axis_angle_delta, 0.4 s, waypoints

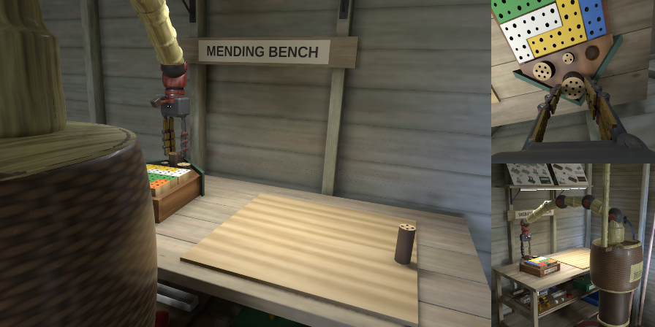R 783 278 963, 0 -1 -100, 18 98 -1, 50. Base. Camera -205 -421 1240, 88 39 -26, 41 -91 3

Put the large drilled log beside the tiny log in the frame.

position: 0.0 0.0 -2.0; rotation: 0.35 -0.94 0.06 0.1; gripper: 4.2
base: 0.0 0.0 0.0
